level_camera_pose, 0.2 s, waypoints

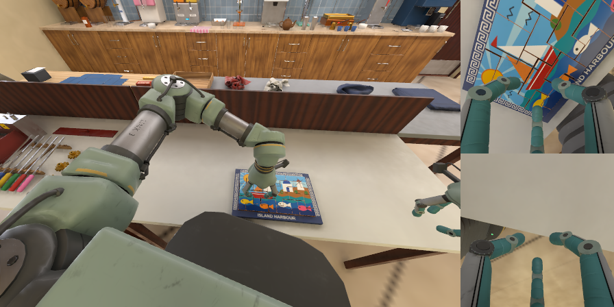R 570 446 155, 0 100 0, 94 0 -35, 44, tips 0 -30 146, 26 15 147, -26 15 146. L 103 523 280, 1 100 0, 81 -1 -58, 53, tips 0 33 147, 32 -19 147, -29 -17 147. Base. Head 19 48. Camera 585, 0 75 67, 100 0 0
R642612289500600500594500465044t500500500i500500500m500500500 L526631320501600500581499442053t500500500i500500500m500500500 B500500500 E500500

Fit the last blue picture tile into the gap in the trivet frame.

R642611289500600500594500465044t500501500 L522616322501600500583499445051i497502500m499499500
